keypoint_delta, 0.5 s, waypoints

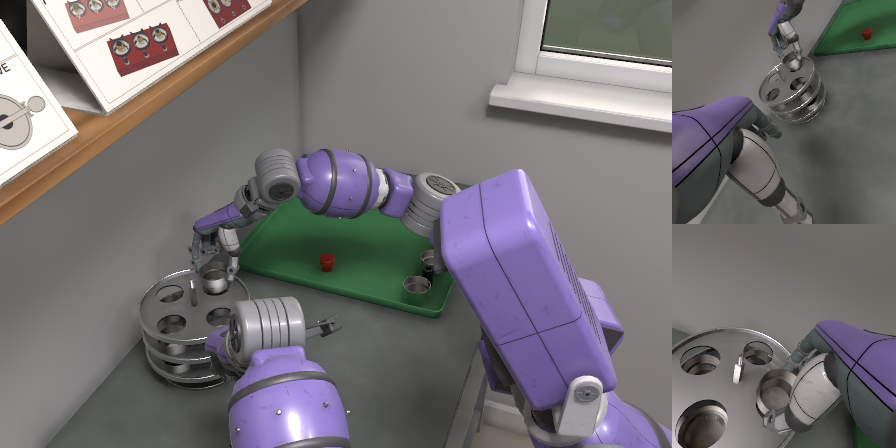R -220 786 1002, -11 97 -24, -90 0 43, 32, tips 15 14 125, 15 77 125, 7 45 62, -10 43 56. L -121 725 671, 0 100 0, 54 0 -84, 65, tips 15 8 124, 15 -100 126, 6 -44 74, -10 -40 66. Base. Camera 952, 0 57 82, 100 0 0

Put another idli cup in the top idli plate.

R500519500504500497496500501t500498500i500502500m500500500r500499501 L500500500502500496498500504t500500500i500498500m500500500r500500500 B500500500
